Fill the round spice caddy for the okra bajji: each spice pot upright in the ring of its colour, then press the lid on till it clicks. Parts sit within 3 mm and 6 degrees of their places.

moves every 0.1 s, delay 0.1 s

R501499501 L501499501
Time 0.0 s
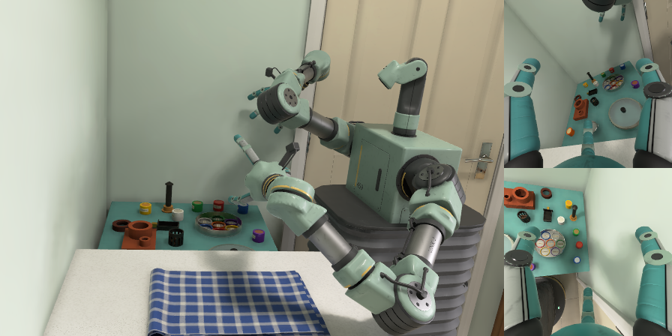C517 R515571644433573514531510594142t500418647i571541647m429541647e524550578 L508581520471508595596503529142t500582647i571459647m429459647e581615446

R501496502 L501496501
R501490502e500494498 L501489501e498491501
R501480502e501484498 L501479502e498482501
R501471502e501476498 L501470502e497474501
R501468501e502473497 L502467502e497471501
R501469501e501474497 L501469502e498471501
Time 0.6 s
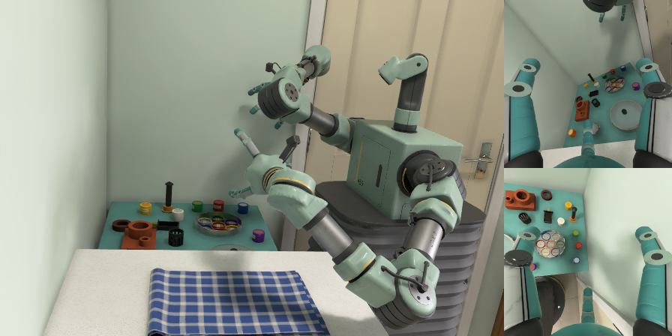C517 R514566644434573514531510594142t500418647i571541647m429541647e524545578 L508576520471508595596503529142t500582647i571459647m429459647e580611446

R501471501e500475497 L501471501e499472501
R501476501e498478498 L501476501e500474501
Re498486499 L501484501e501482501
hold
L501497502
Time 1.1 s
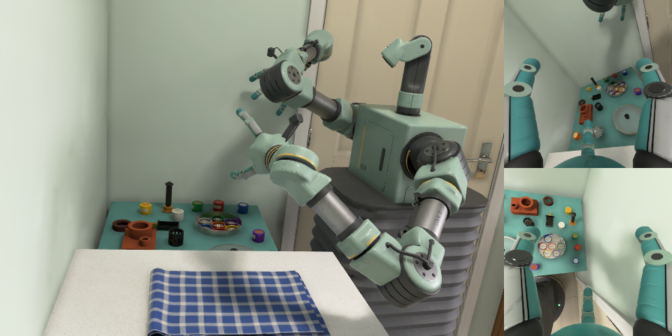C517 R514555644433573514531510594142t500418647i571541647m429541647e524535578 L508565520471508595596503529142t500582647i571459647m429459647e581600446

hold
hold
hold
B499501502
B497502511
B494505524
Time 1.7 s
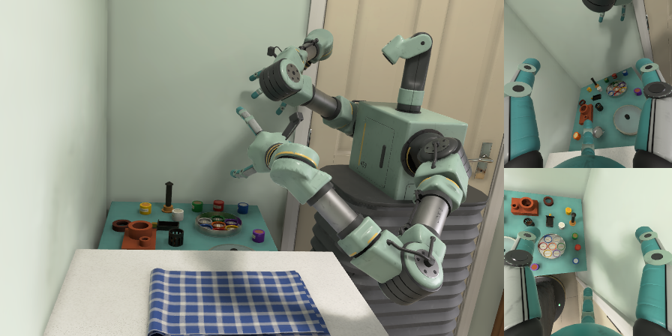C517 R514555644434573514531510595142t500418647i571541647m429541647e524534578 L508565520471508595596503529142t500582647i571459647m429459647e581599446

B491508537
B487510549
B484512559
B482514567
R502498502 B481515572
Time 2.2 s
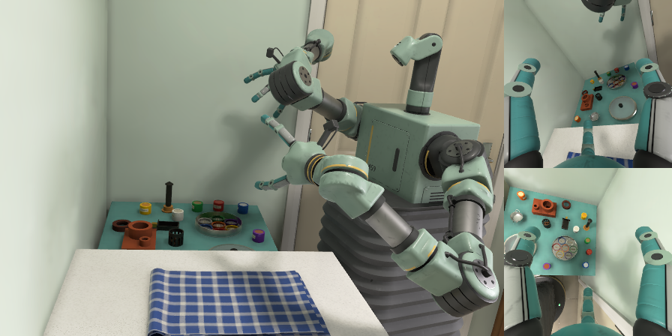C517 R512555625432573504517510598142t500418647i571541647m429541647e532534562 L524565502457508590590503543142t500582647i571459647m429459647e608599440

B480515576
B479515577
B480515575
B481515570
B483513564
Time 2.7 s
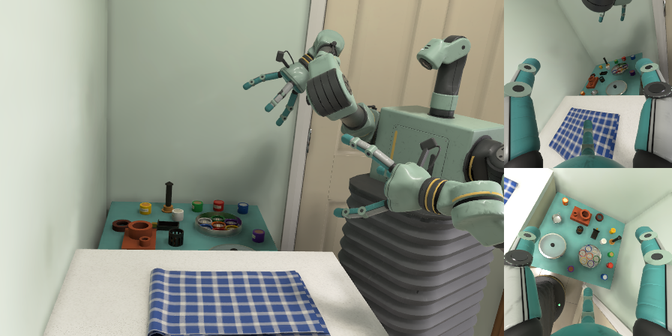C517 R516555590434573485489510599142t500418647i571541647m429541647e552534535 L562565475434508575575503566142t500582647i571459647m429459647e659599438

B485511555
B489509544
B492507532
B495504519
hold
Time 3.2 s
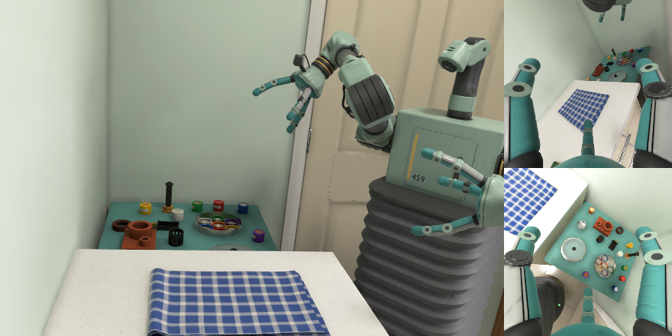C517 R524555568437573473471510595142t500418647i571541647m429541647e569534520 L591565463421508561561503579142t500582647i571459647m429459647e692599445

hold
hold
hold
hold
R492503505499504498500t500502500i498499500m502499500
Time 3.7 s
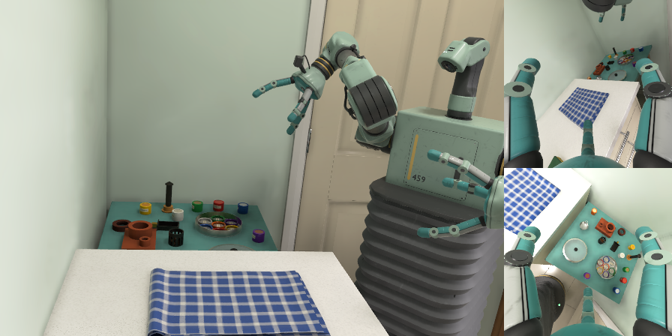C517 R524555567438573472470510595142t500418647i571541647m429541647e571534519 L592565463420508560560503580142t500582647i571459647m429459647e694599446

R480508509498508495500t500511500i491495500m509495500
R463516514497513492500t500512500i490494500m510494500
R452522518496517490500t500510500i491495500m509495500
R446528521495520489500t500507499i491495499m509495499
R444533523494521489500t500506500i491495500m509495500e459530512
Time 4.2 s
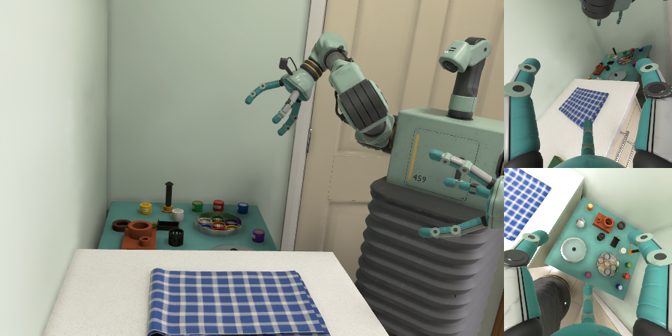C517 R515559570441577478482514597124t500430647i561535647m439535647e564538520 L592565463420508560560503580142t500582647i571459647m429459647e694599446

R444537525493522490500t500505500i491495500m509495500e458532515
R445541527492522491500t500506500i490494500m510494500e459532517
R447544529491522491500t500507500i490494500m510494500e460532519
R449547530491522492500t500508500i490494500m510494500e462531522
R452549532491523492500t500508500i490494500m510494500
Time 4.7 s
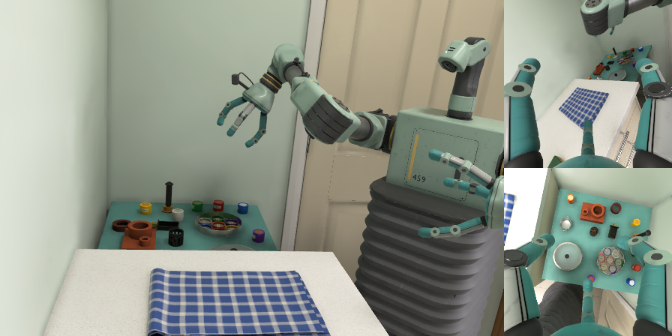C517 R493574579448584487514523596097t500439647i547527647m453527647e547549526 L592565463420508560560503580142t500582647i571459647m429459647e695599446

R455551533490523493500t500508500i490494500m510494500
R460551535489523494500t500508500i490494500m510494500
R463552536489523495500t500508500i495497500m505497500
R467551537489523496500t500511500i496498500m504498500
R470550538489523496500t500512500e472527532
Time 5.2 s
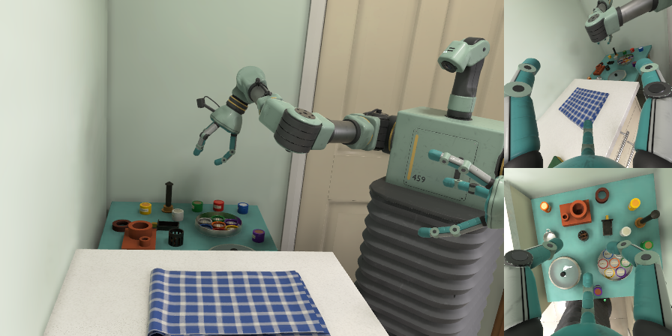C517 R475595591454588490545533583068t500452647i533519647m467519647e532558537 L592565463420508560560503580142t500582647i571459647m429459647e695599446

R474549539488522497500t500503499i493496498m507496498
R477547540488522497500t500512497i482489494m518489494
R480545540487522498500t500503499i497498499m503498499
R482543541487523498500t500512498i491495497m509495497
R485541541487523499500t500498502i510506503m490506503
